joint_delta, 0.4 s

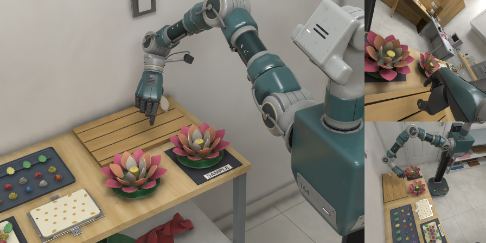R joints 6 115 -72 67 8 76 36, 229 -637 101, 14 -3 -99, 49 87 4, 22, tips 14 21 124, 15 73 126, 6 43 74, -10 40 66, -21 39 59. Torso joints 664. Base. Camera 659 681 1035, -30 -76 -57, -91 40 -5

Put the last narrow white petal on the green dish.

R589516286478716386579501t500501500i499500500m500500500r500500500l500500500 B500500500
